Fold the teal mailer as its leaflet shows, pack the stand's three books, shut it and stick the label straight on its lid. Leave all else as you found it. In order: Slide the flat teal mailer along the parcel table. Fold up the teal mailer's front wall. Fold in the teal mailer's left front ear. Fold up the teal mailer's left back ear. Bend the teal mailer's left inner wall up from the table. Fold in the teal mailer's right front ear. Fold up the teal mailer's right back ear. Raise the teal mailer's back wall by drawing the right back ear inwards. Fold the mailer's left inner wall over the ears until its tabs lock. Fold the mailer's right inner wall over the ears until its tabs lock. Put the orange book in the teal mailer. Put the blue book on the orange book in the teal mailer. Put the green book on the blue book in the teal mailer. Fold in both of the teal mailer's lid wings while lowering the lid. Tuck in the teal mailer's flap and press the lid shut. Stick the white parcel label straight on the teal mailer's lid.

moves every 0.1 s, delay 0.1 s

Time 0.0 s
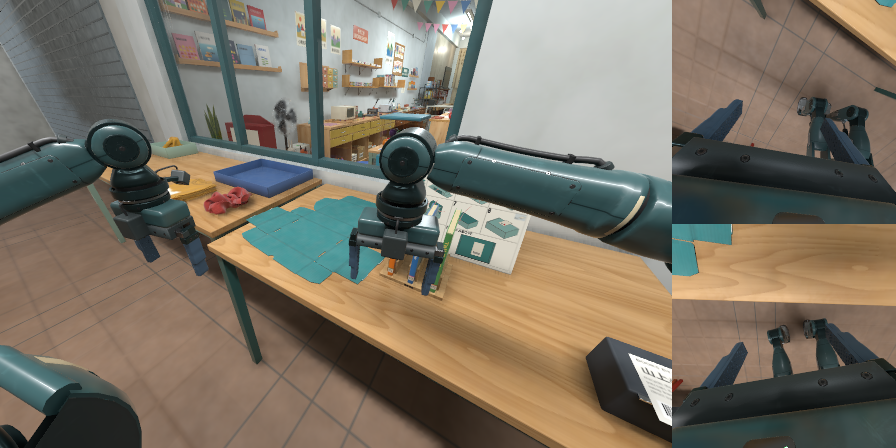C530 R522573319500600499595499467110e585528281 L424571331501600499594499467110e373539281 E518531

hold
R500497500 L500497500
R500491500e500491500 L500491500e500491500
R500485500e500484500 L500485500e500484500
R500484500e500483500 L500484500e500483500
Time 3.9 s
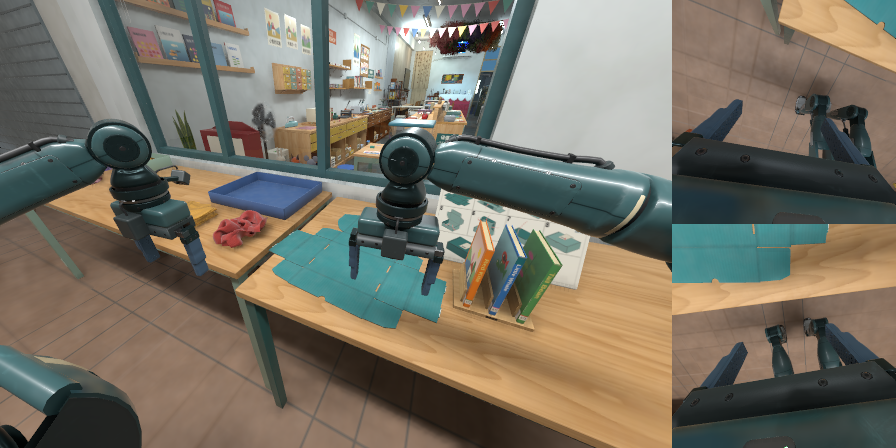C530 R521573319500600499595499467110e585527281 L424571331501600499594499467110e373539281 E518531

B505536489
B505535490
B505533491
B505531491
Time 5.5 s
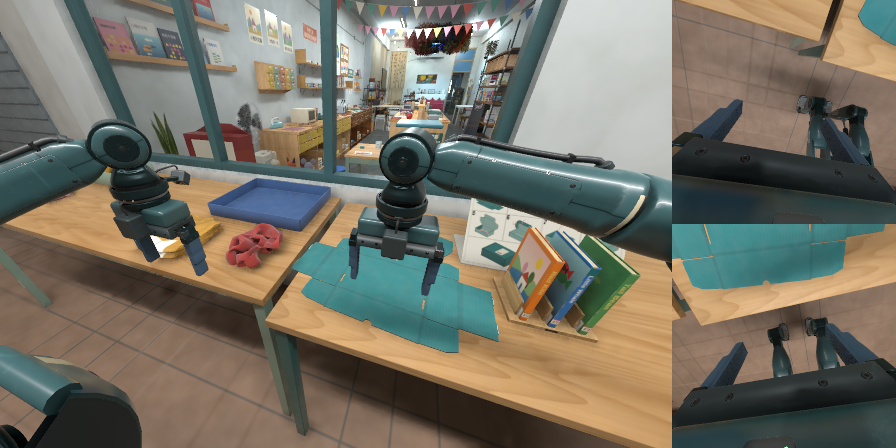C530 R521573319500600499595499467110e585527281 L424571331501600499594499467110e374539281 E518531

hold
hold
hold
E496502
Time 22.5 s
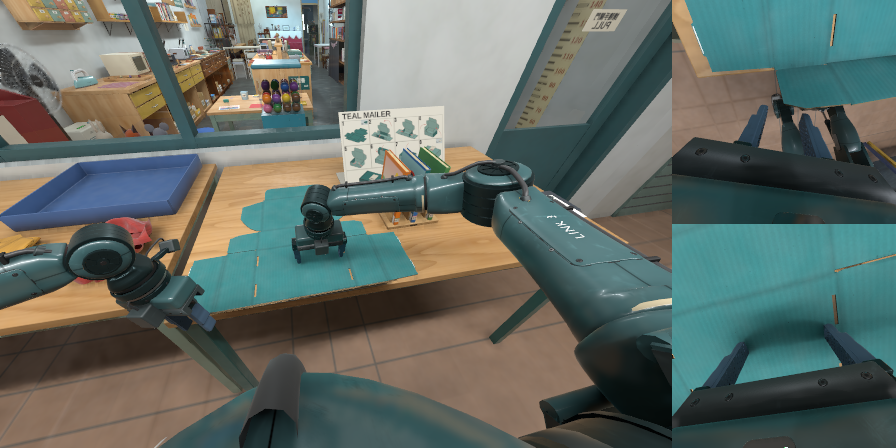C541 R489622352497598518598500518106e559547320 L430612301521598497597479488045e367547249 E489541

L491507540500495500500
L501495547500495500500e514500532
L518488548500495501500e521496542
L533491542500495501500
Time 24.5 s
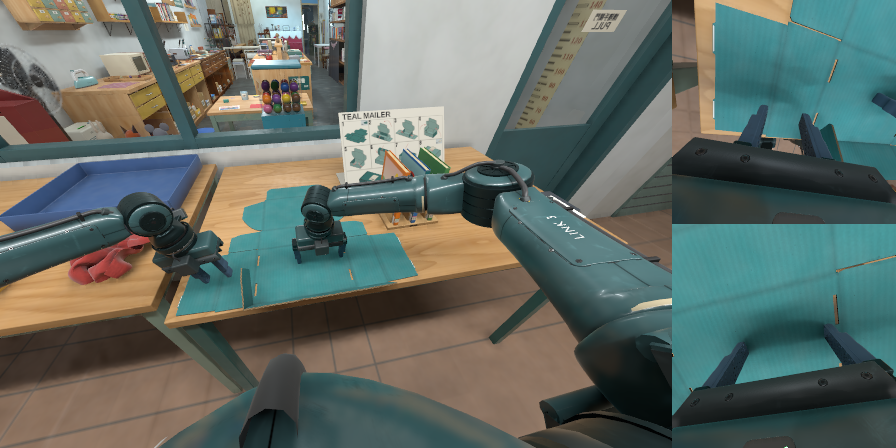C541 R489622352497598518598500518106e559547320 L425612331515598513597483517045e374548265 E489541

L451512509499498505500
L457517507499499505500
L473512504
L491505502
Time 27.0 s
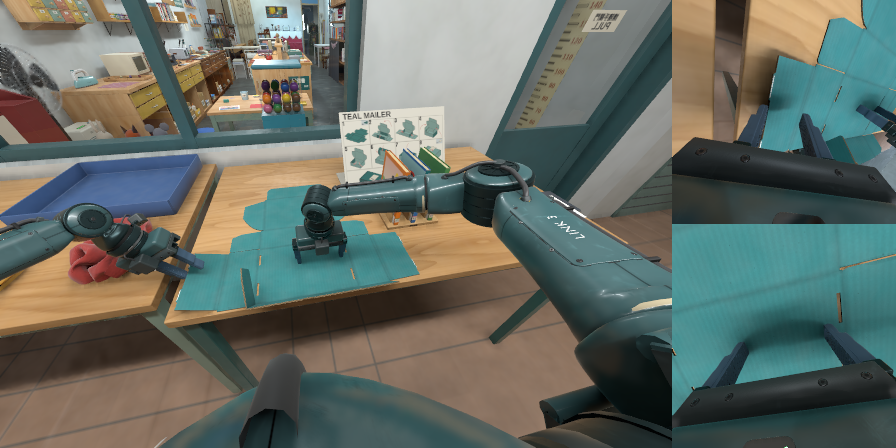C541 R489622352497598518598499519106e560547320 L410612336545587519586452516046e370551255 E489541

L512484504500500501500
L495491500500500500500
L480495501500500497500
L478497521500500497500
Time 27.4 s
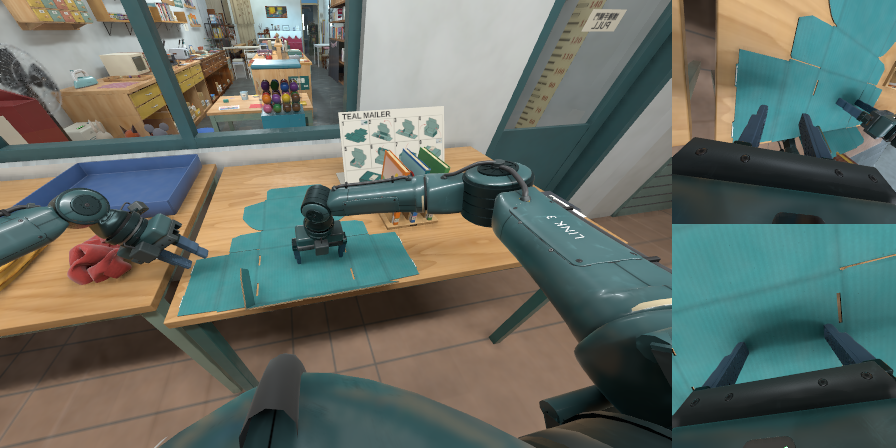C541 R488622351497598518598500519106e559547320 L414604337548586520585449515045e369550255 E489541

L488497543500500500500
L507504547500499510500
L521512541500499520500e527492542
L525517537499498523500e532490543
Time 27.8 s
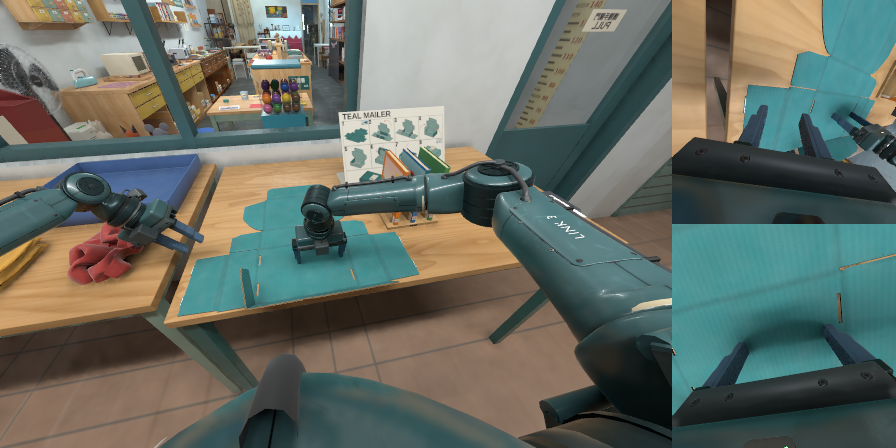C541 R489622351497598518598500519106e559547320 L410604351545587520586452515045e376551266 E489541

L523519536499498522500e537494541
L515525535499499519500e542500539
L508527532499499515500
L503518520500500509500
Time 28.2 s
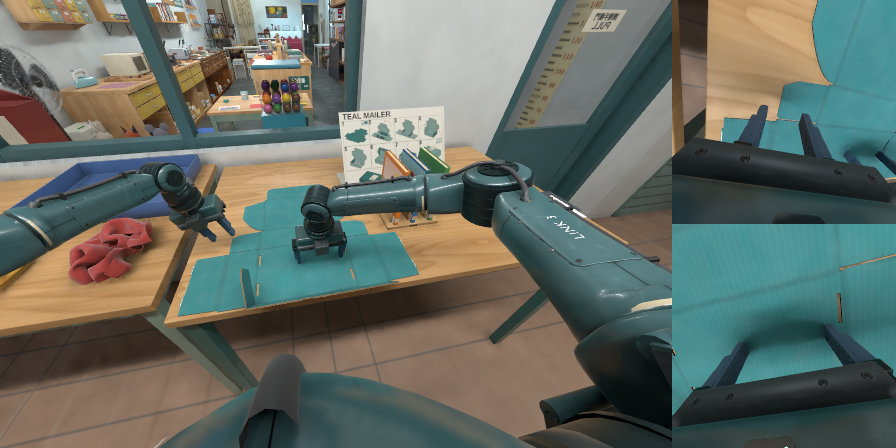C541 R488622351497598518598500519106e559547320 L419613366515597519597482517045e392549284 E489541

L501507507
hold
hold
L502509502500499501500
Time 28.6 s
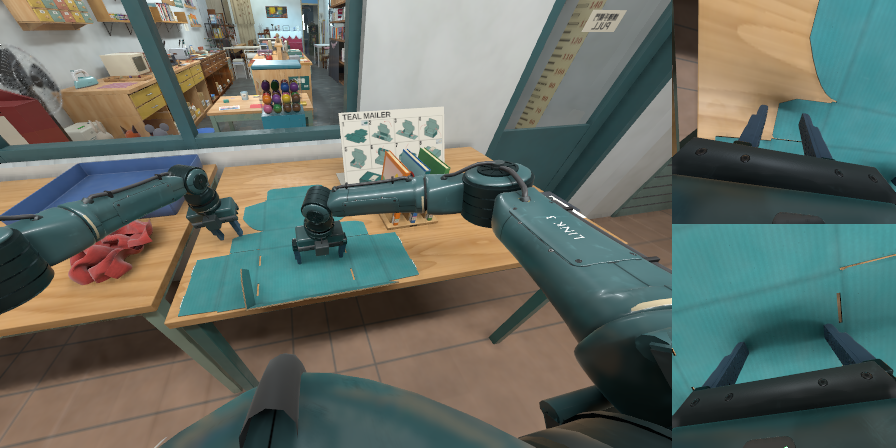C541 R489623352497598518598500519106e559547320 L420617371507598519598489517045e400550289 E489541

L505516502499499502500
L506516501
L505512501
L502507501
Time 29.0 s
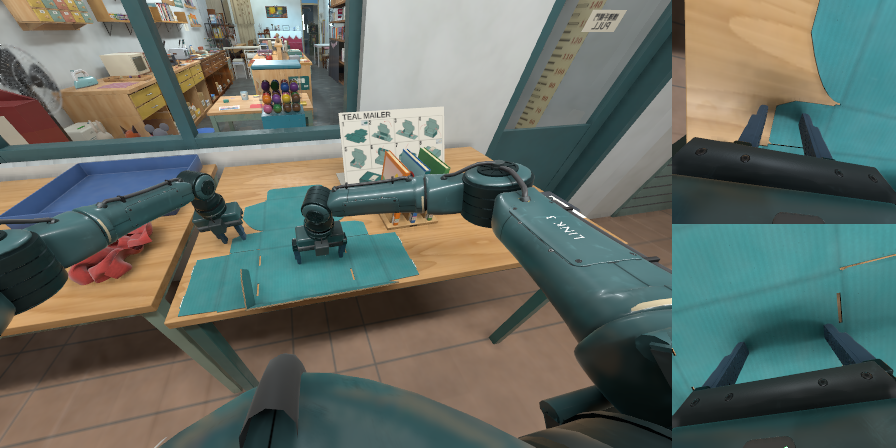C541 R488623351497598518598500519106e559547320 L422622371505598519598491518045e402552290 E489541

L501506501
hold
hold
L504506502
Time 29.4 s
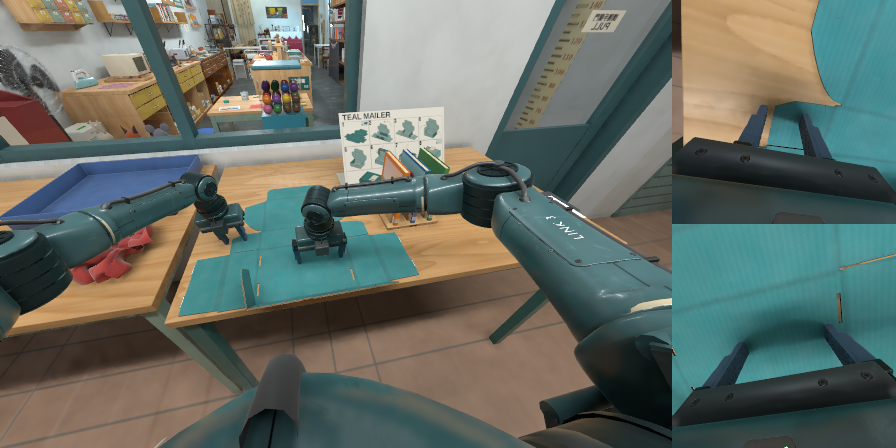C541 R488623352497598518598500519106e559548320 L422622371504598519598492518045e403553290 E489541

L507505503
L510505503
L513504504
L512501503501501496500
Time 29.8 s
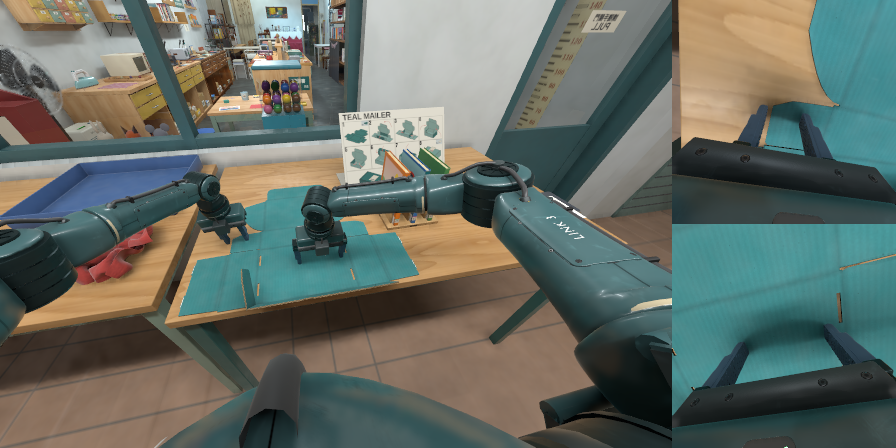C541 R489623352497598518598500519106e559548320 L423622372503598518598493519045e404553291 E489541

L508498502502500493500
L508493502503500487500
L509487502504501480500
L510482502505501474500
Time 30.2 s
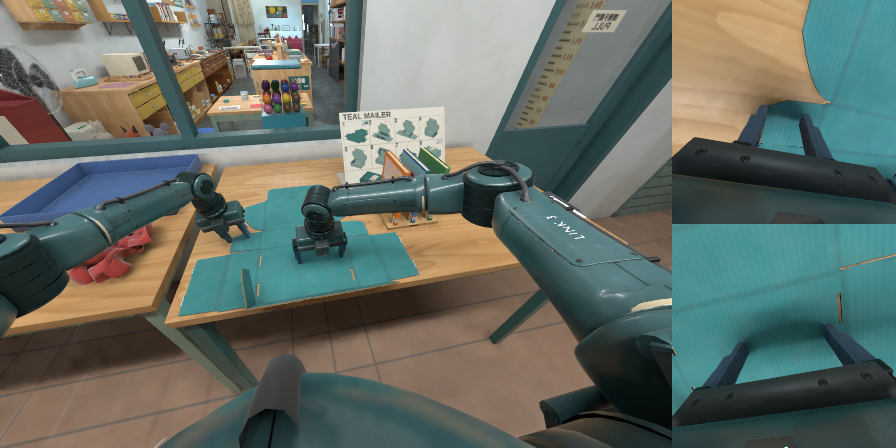C541 R489622351497598518598499519106e559547320 L425620372515597521596481519046e402553289 E489541

L511477502505501472500
L515475502504501478500e489502492
L518475503503501487500
L522478504501501495500
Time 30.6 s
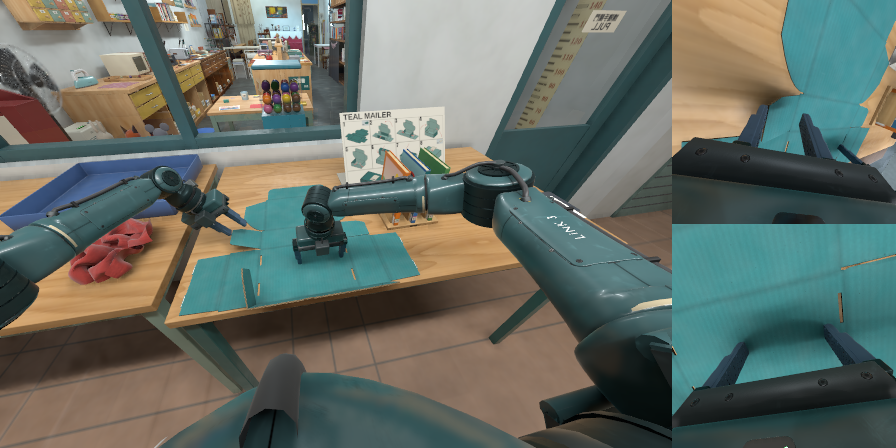C541 R489622352497598518598499519106e560547320 L427610373544586527586451516045e395555285 E489541

L520484504499501499500
L502492500499501498500
L481500496500500496500
L471513495502499494500
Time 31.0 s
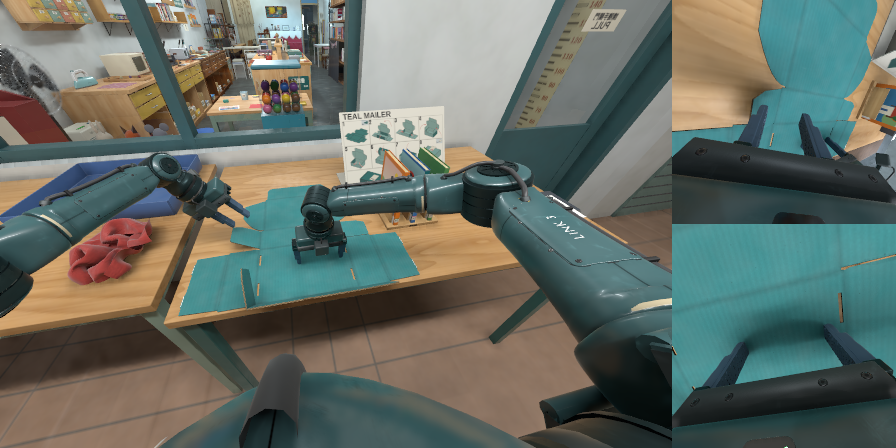C541 R488622351497598518598500519106e559547320 L429603372546585526585449515045e394552285 E489541

L475524496502500493500
L486519498
L496507500
hold
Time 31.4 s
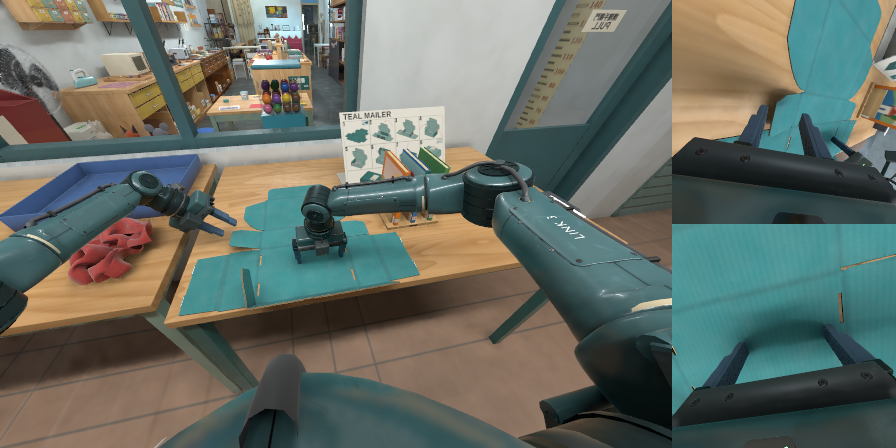C541 R489622351497598518598500519106e559547320 L421610371552581528581443515045e392557281 E489541

L499501501
L500503502
L504514503
L509524504
L515518505
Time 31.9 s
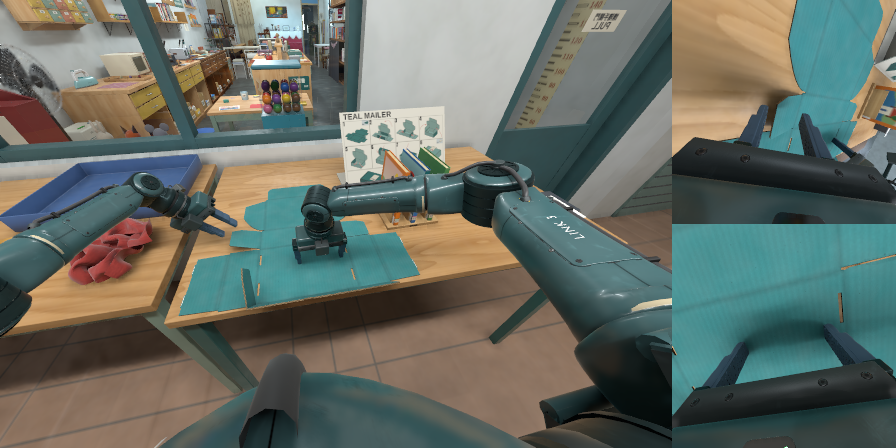C541 R489622351497598518598500519106e559547320 L421612371552581528581443515045e393559282 E489541

L520504506
L520488505e501490505
L519477504e498485505
L522476505499500504500
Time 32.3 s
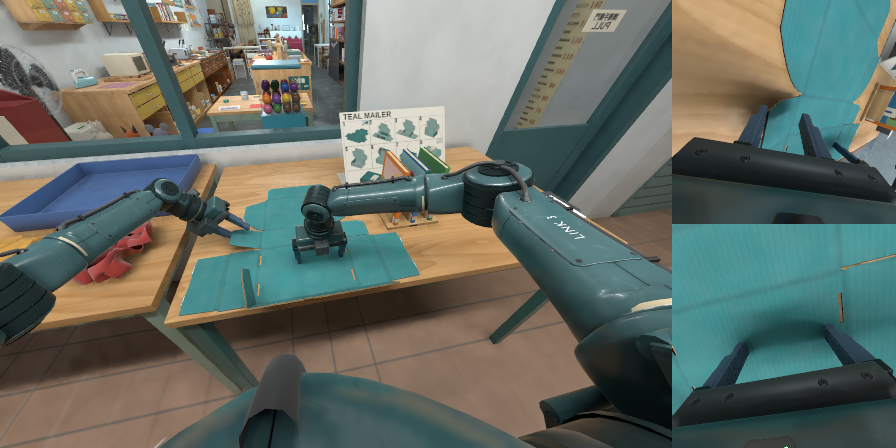C541 R489622351497598518598500519106e559547320 L429614373552581528581443515045e396559284 E489541

L527480506498500509500
L533487507497500510500
L536496508498500509500
L536506508499500506500
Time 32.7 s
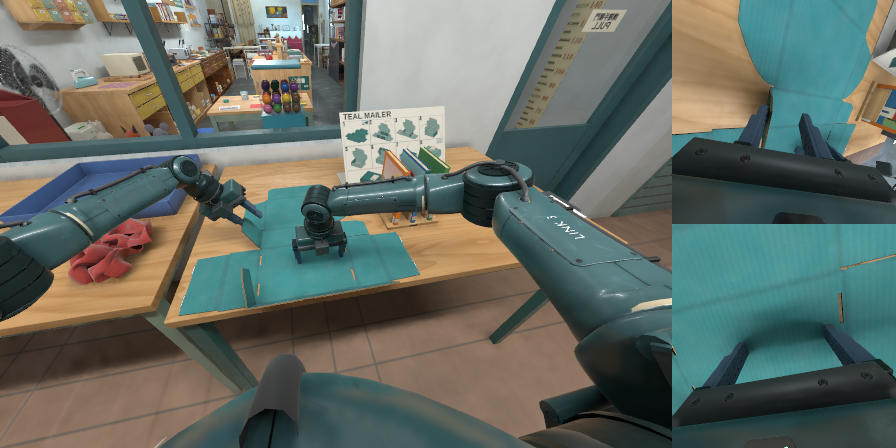C541 R489622351497598518598499519106e559547320 L440605375543586526586452516045e400552289 E489541

L533513507499500503500
L527521506
L521525505
L513523504
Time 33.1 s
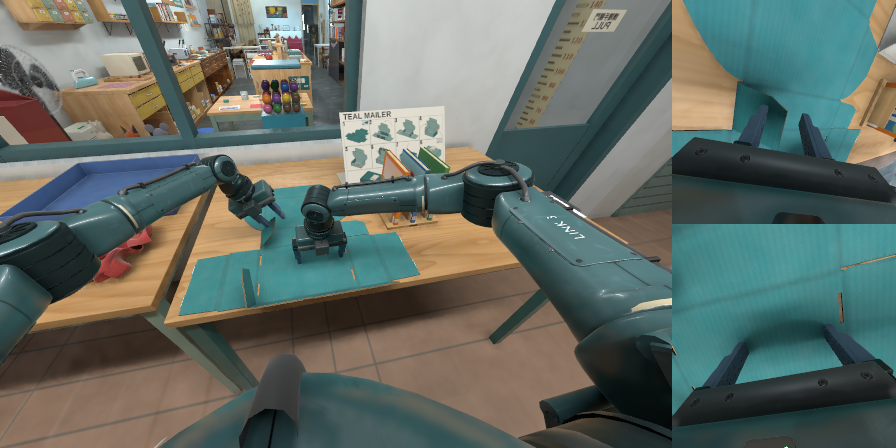C541 R489622351497598518598500519106e559547320 L455609378538589525589458516045e410553294 E489541

L506517503
L502510502
L500503501
L493488499499500503500
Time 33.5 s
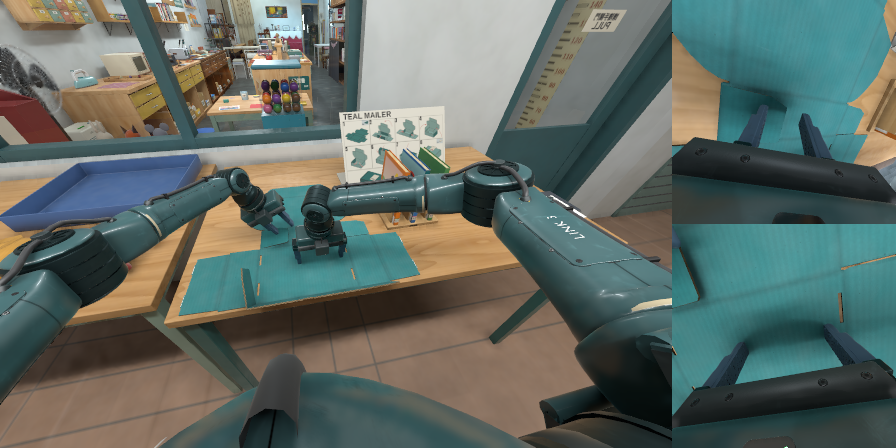C541 R489622351497598518598500519106e559547320 L459617378538589525589458516045e415557295 E489541

L486476498499500506500e490479502
L476475497498500511500
L469481495497500514500
L468486494497500514500
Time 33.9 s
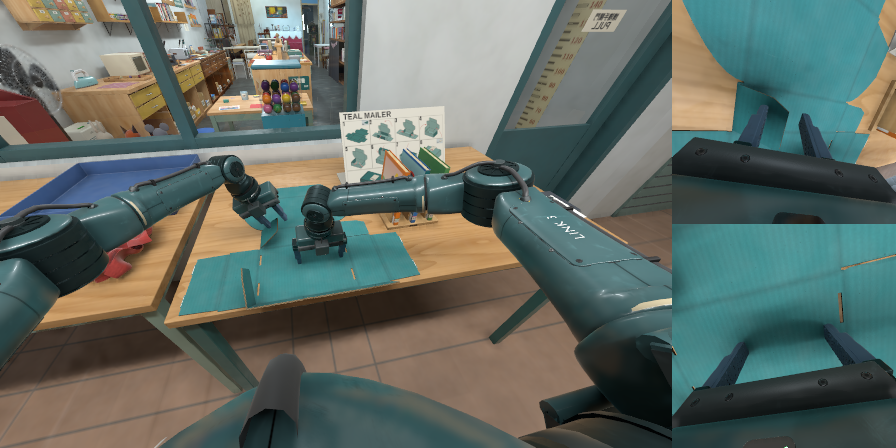C541 R489622351497598518598500519106e559547320 L453608378529593524593467517045e411549295 E489541

L470489492497500513500
L477485478497500508500
L482482463
L476491457497501500500e455488472
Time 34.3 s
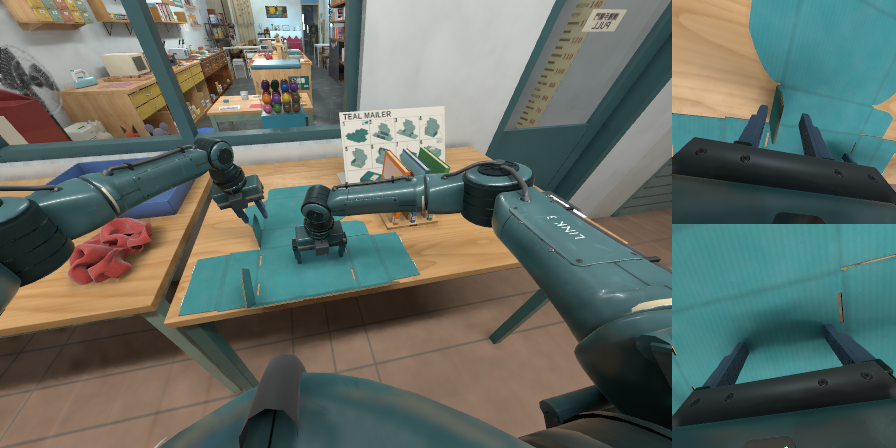C541 R488622351497598518598500519106e559547320 L440602372512597520597484518045e404543292 E489541

L469503458496501500500
L464511460495501500500
L462516461495501500500
L461521465497500500500
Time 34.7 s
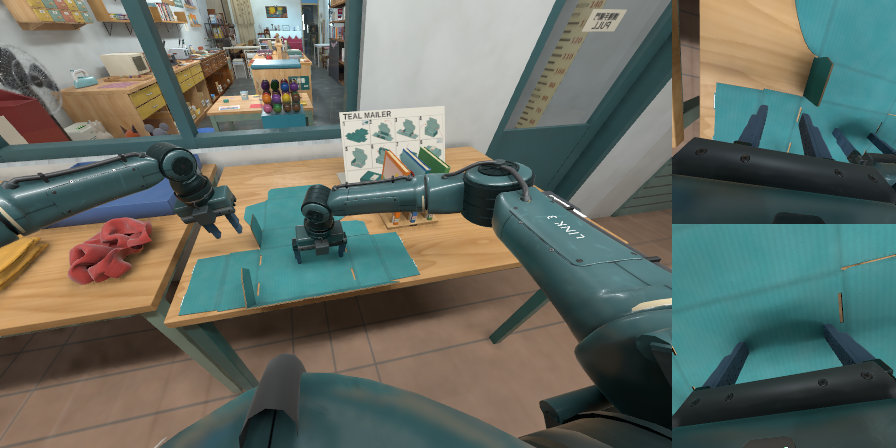C541 R489622351497598518598500519106e559547320 L427601353511598516597486518045e386540279 E489541

L461526469498500501500
L464533474499500502500
L469534480499500502500e487508478
L482522489499500502500e494504489
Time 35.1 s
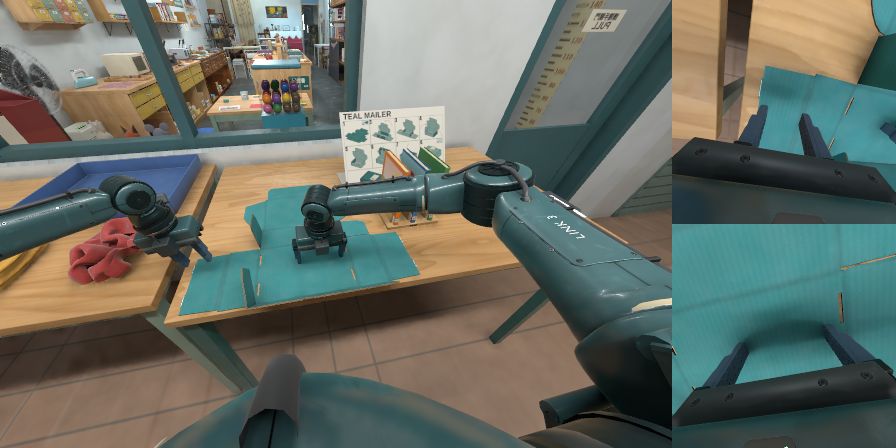C541 R489622351497598518598500519106e559547320 L410612339510599513598488518045e374544265 E489541

L494508497e498501496
Le500500500
hold
L500501502
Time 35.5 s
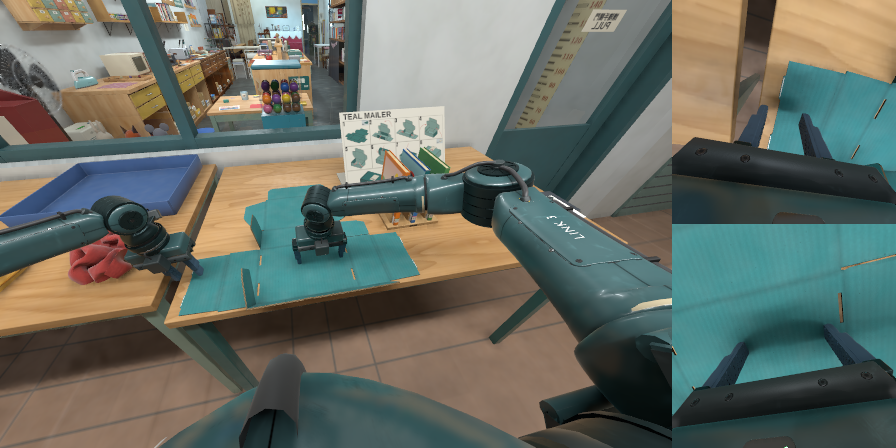C541 R489622351497598518598500519106e559547320 L406617336508599513598490518045e373546263 E489541

L502507502
L504514503499500501500
L505514502
L505510501500500501500
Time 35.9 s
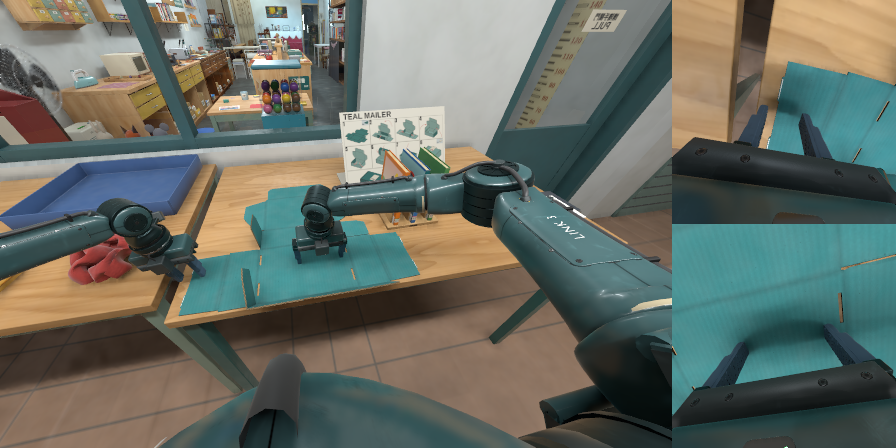C541 R489622351497598518598500519106e559547320 L406620337507599512598490518045e374547264 E489541

L505505502
L507504503
L510504503
L512503503
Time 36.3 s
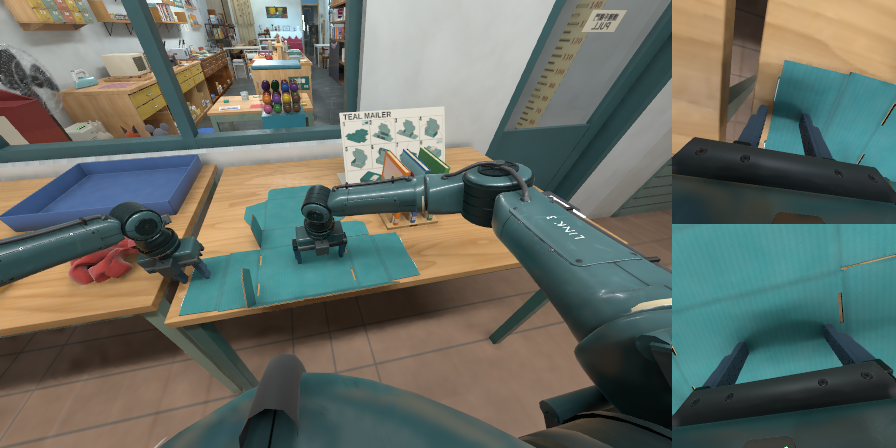C541 R489622352497598518598499519106e559547320 L408622337505599512598492518045e375548266 E489541

L509501502500501496500
L508497502501501493500
L508493502503501487500
L509488502504501480500
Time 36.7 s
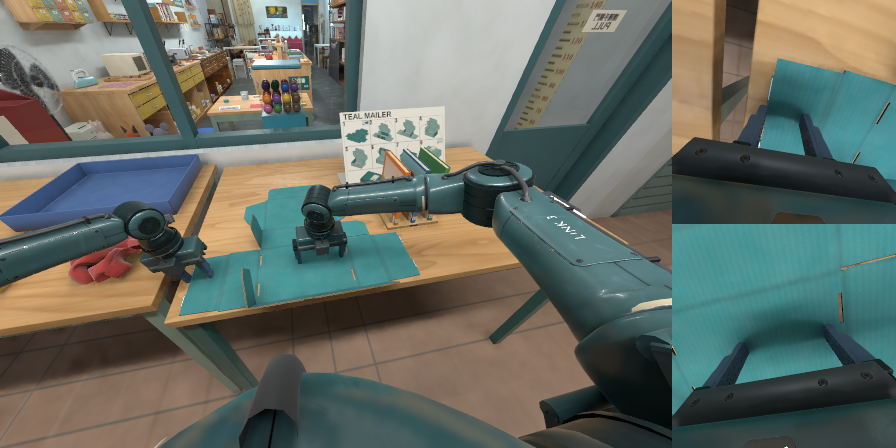C541 R489622351497598518598499519106e560547320 L410622337508599512598490518046e375548266 E489541

L509483502505501474500
L509478503505500472500e491504481
L511475503504500478500e494500488
L515475504503500487500
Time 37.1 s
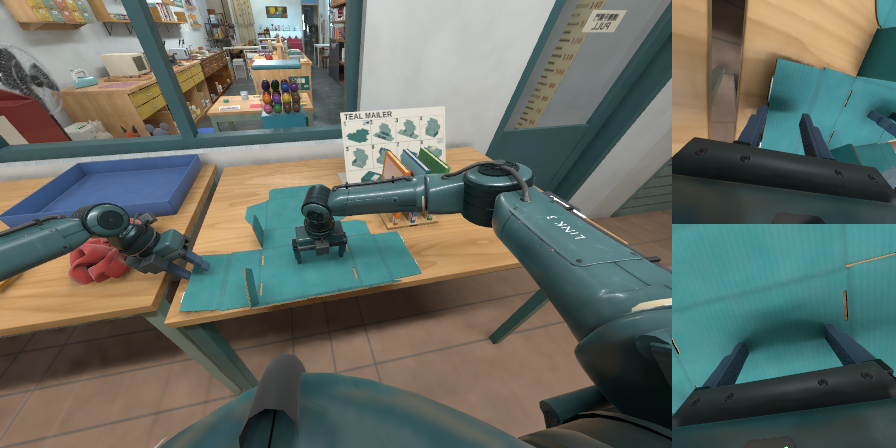C541 R489622351497598518598500519106e560547320 L411615337539590517589458516046e371550258 E489541

L519478505501500495500
L514482504500500502500
L498487500499500506500
L482493497498500508500
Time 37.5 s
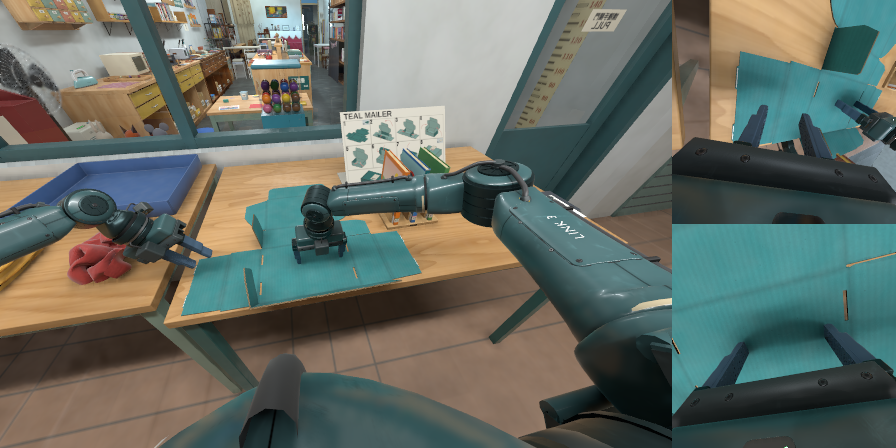C541 R488622351497598518598500519106e559547320 L418605338547586519585450515045e370547257 E489541

L484492498497500512500
L495490500497500515500
L501492501498500510500
L500498501499500504500
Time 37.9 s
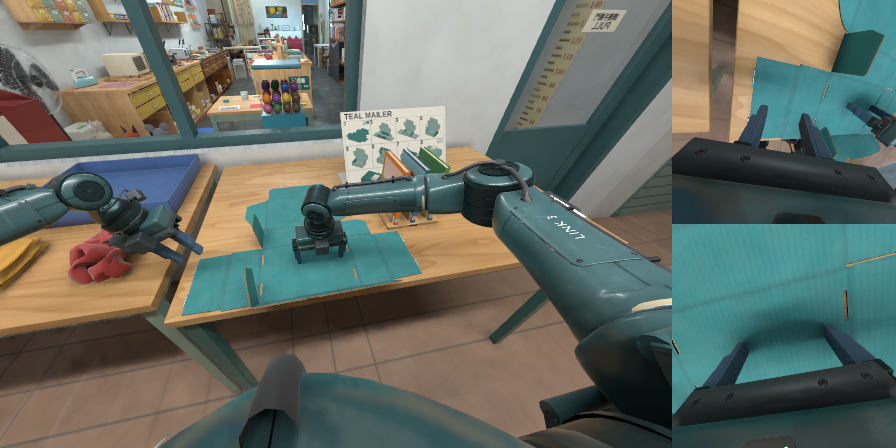C541 R489622351497598518598500519106e559547320 L413600337531593517593466516045e370543259 E489541

hold
hold
L491527498498499509500
L483552496496499517500e506506511
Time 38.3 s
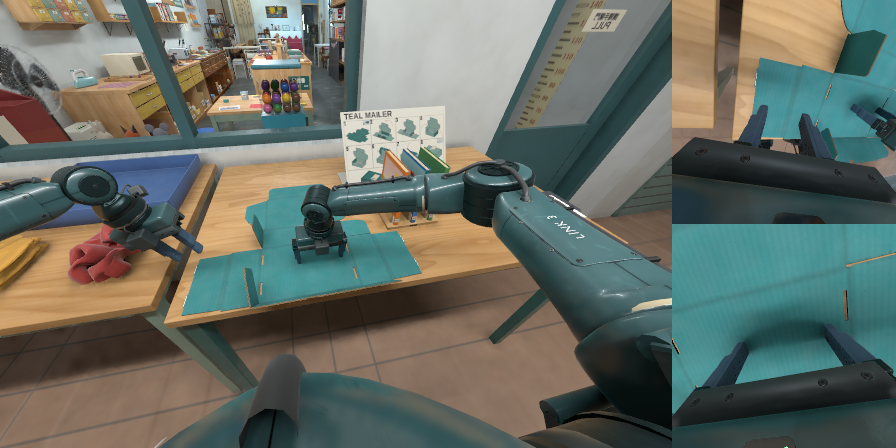C541 R489622351497598518598500519106e559547320 L413599337528595516594469517045e371542259 E489541

L488552498497500515500
L497538501499500510500
L503526501
L504515501
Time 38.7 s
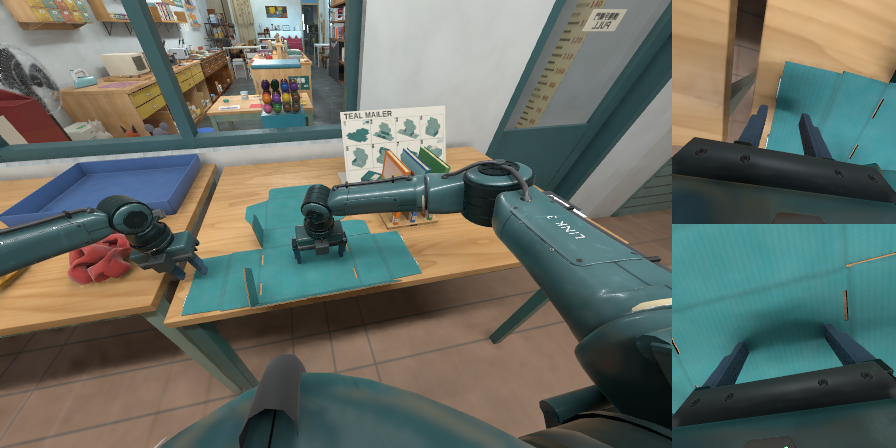C541 R489622351497598518598500519106e559547320 L408619336508599513598490518045e374546264 E489541

L502507501
hold
L501506501499500499500
hold
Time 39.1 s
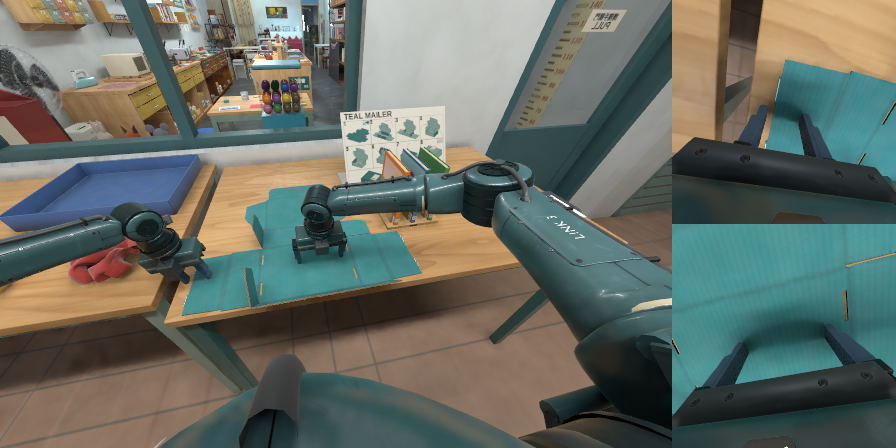C541 R488622352497598518598500519106e559547320 L409622337506599513598492518045e374547265 E489541

hold
L505505499504500500500
L508505498507499501500
L511505498
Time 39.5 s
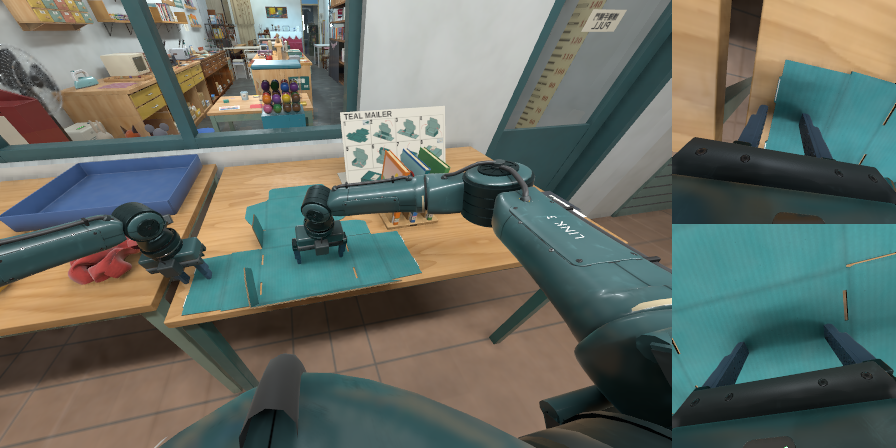C541 R488622352497598518598500519106e559547320 L409622336504599515598494518045e374547265 E489541

L512504499501500497500
L511501500500501495500
L508497500501500492500
L508493500502500485500
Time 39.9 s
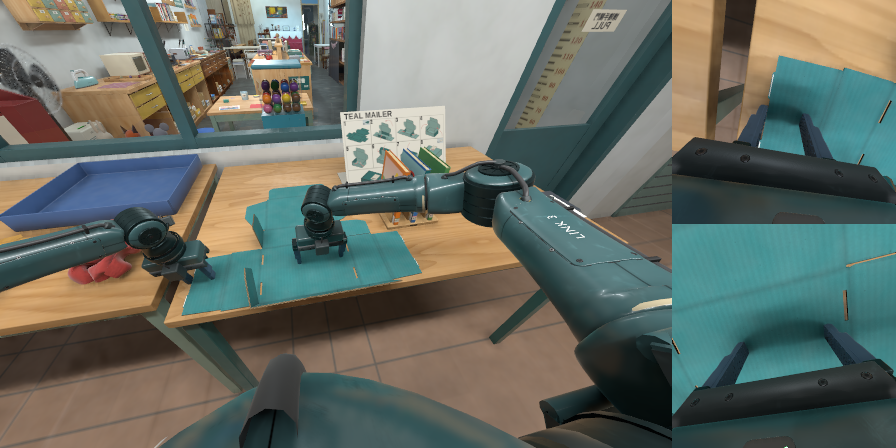C541 R489622351497598518598499519106e559547320 L411622336503598519598493518046e374547264 E489541

L508488501503501479500
L508483501505501474500
L509477502506500472500
L512474503504500478500
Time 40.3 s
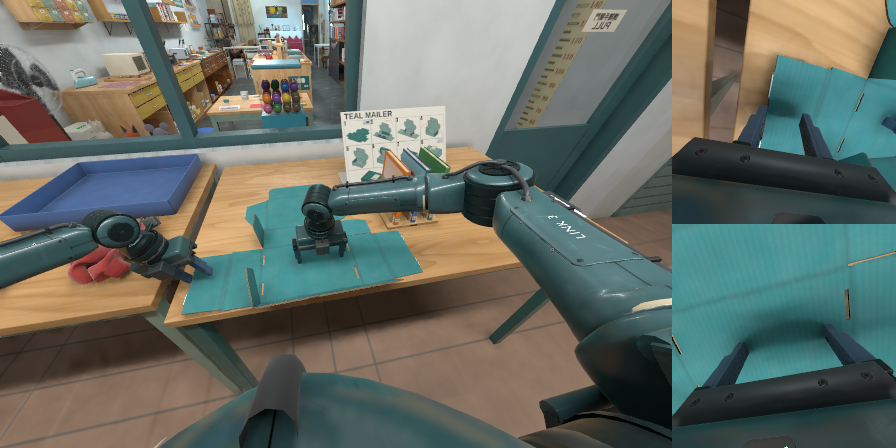C541 R489622352497598518598499519106e560547320 L412617336528593523593467517046e370548256 E489541

L515475504503501487500
L513485504502501493500
hold
L506500502
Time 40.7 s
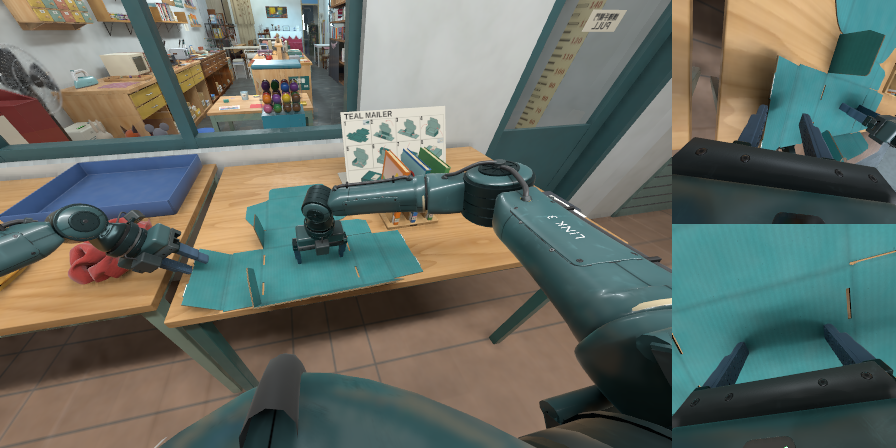C541 R489622352497598518598500519106e559547320 L415608336546585527584449516045e368549252 E489541

hold
hold
L510497503500500499500e501496504
L514494504500499501500
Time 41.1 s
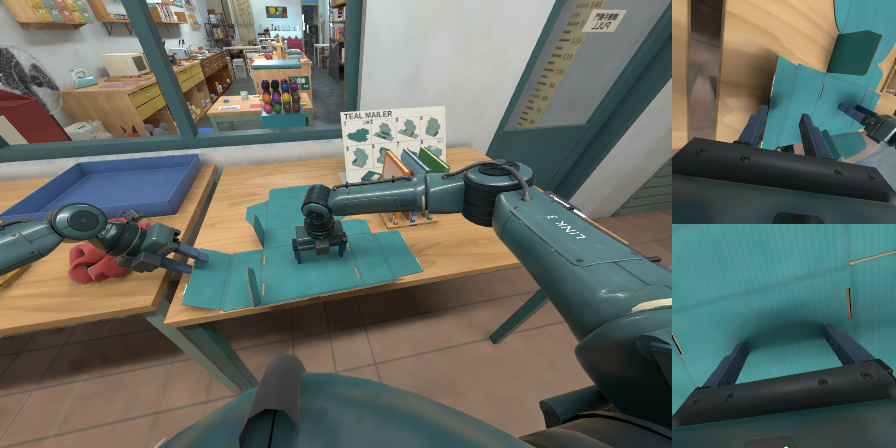C541 R489622352497598518598500519106e560547320 L415607336547584527584448516045e368549252 E489541

L518492505499499504500
L521493505498500508500
L523495505497501512500
L523498505496501514500
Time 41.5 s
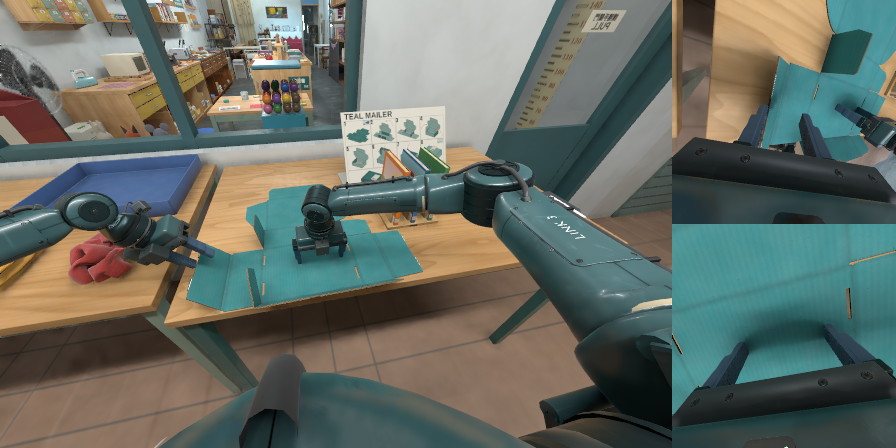C541 R489622352497598518598499519106e559547320 L420603337538589526588457518045e369545256 E489541

L522501505496500515500
L520503505497500514500
L513504503498500508500
L504504501500500501500
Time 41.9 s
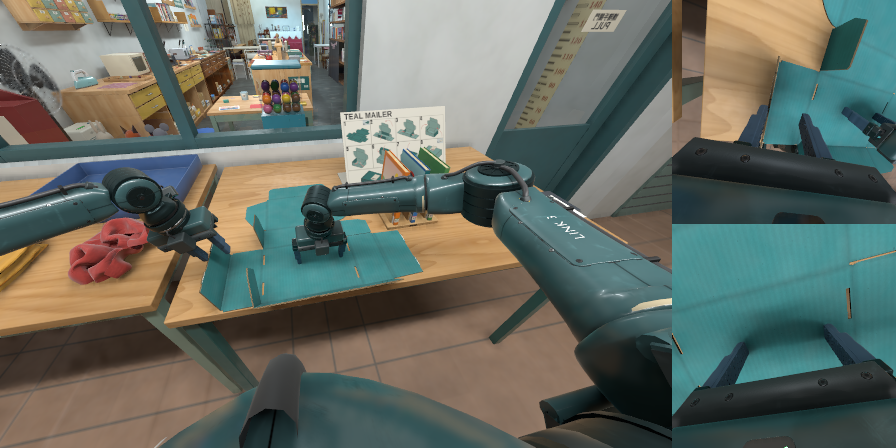C541 R489622352497598518598500519106e559547320 L428601339517596522596479519045e376541268 E489541

L490505499501500492500
L480507496503500484500
L475511495504500482500
L475513495503501484500e486508471
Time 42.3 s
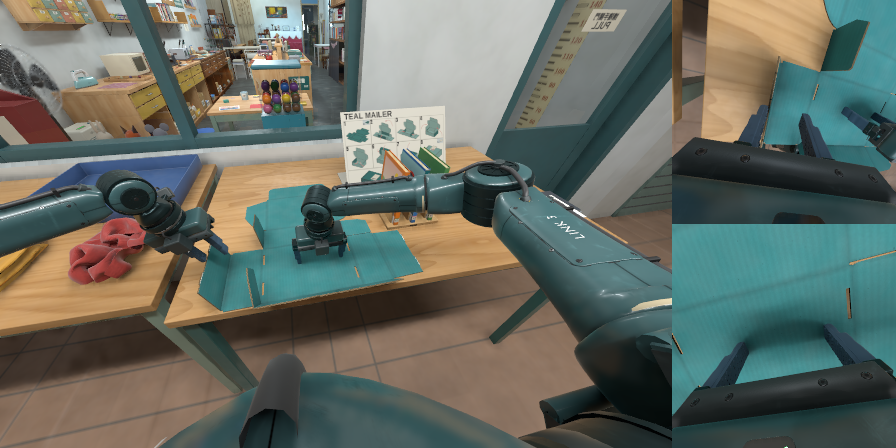C541 R489622352497598518598500519106e559547320 L425602338525594523594471519045e372543263 E489541

L478507496e492502482
L482498497500500499500e495499488
L489496498
hold
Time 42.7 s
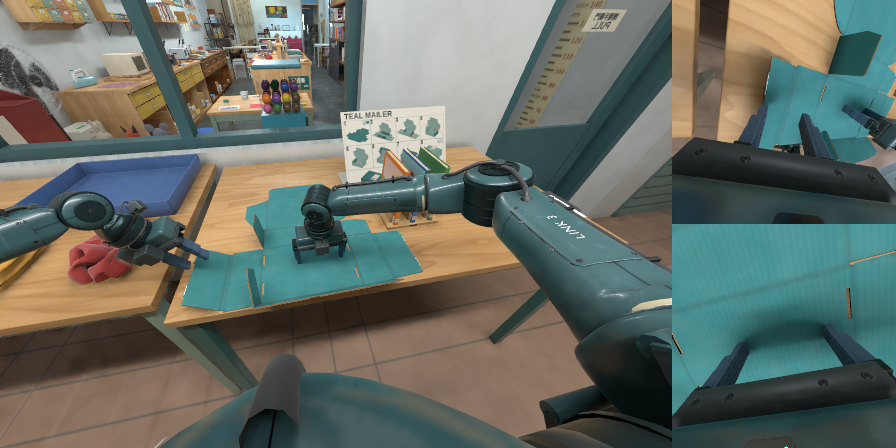C541 R489622351497598518598500519106e559547320 L415604336537590526589459518045e368544254 E489541

hold
L499501501
R500510499 L499499501
R495510497 L500493501
R489511495 L502488502499500502508
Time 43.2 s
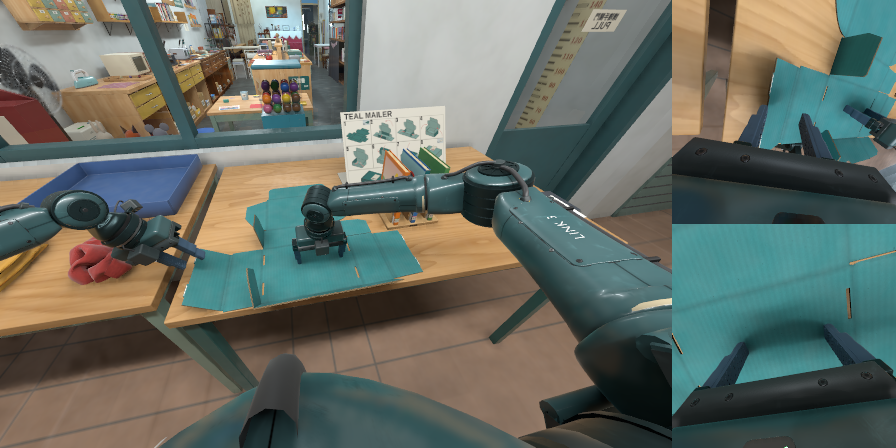C541 R489622351497598518598500519106e559547320 L414603336536590525589459518045e368544253 E489541

R486511494 L509495507498500507500
R486511493 L519505513497500512510
R491511495 L525510514497500513500
R496508496 L527509512498500512507
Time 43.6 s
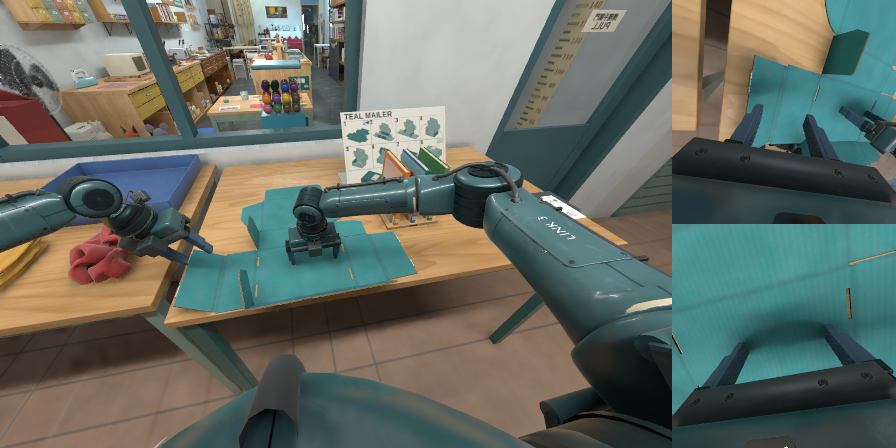C541 R484622350497598518598499519106e555548320 L418601338527593523593469519061e371543259 E489541

R498496497 L528508509498500509500
R501481496498499501492 L529507508498500507506e519495527
R511464493498497501500e521479500 L530506507499500506500
R522459486497495502485e531475499 L531506507499500506508
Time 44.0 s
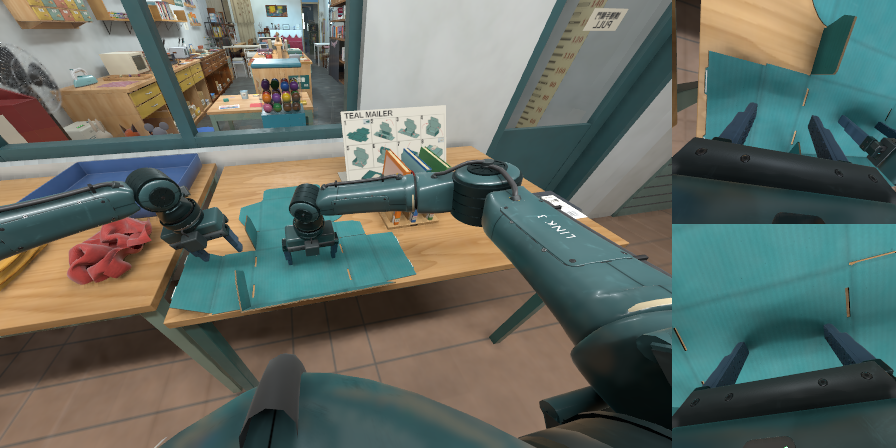C541 R483618349497599517598500520105e556546320 L431605342513597520597483519074e380541272 E489541

R529463483497494502500 L530508507499500506500
R533471481496494502489 L529510506499500505507
R538481478495493502500 L529510506499500504500
R543493474494491502486 L529512506499500504508
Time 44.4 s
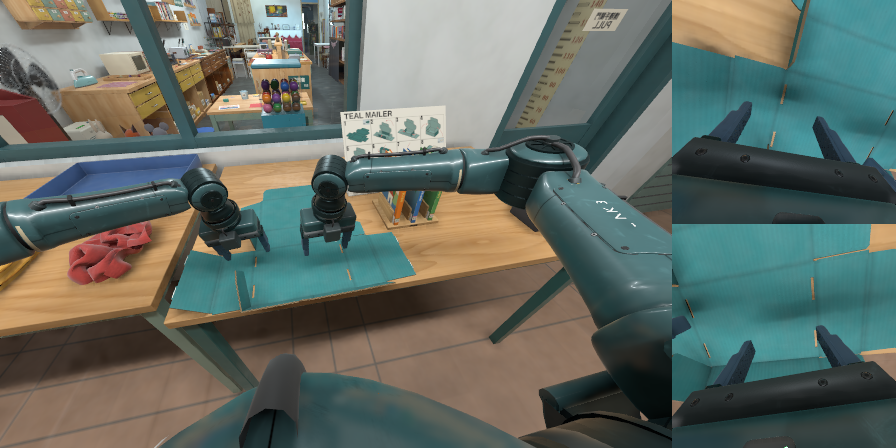C541 R495603342492599512596504528082e572538318 L444608345504598519598492519089e390541283 E489541

R545500473493491503500 L530513506500500503500
R546502473493491503486 L529513506500500503508
R546501473494491503500e547502471 L528513506499500503500
R546501473494491503486e545499467 L527514506499500502500
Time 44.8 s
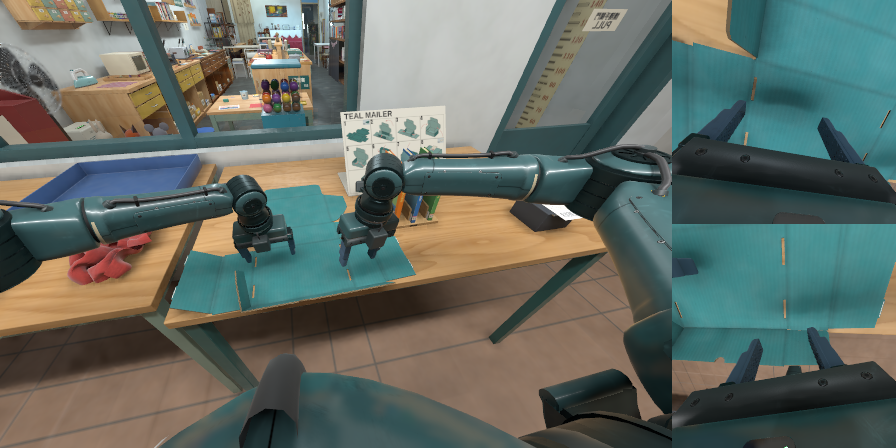C541 R514601330486599501591512539059e593539309 L457614348499598518598498520105e402544291 E489541

R546501472494491502500 L517518504
R543501474494491502500 L505519501
R526501484496494501500 L500515500
R509501495498498500500 L500511500
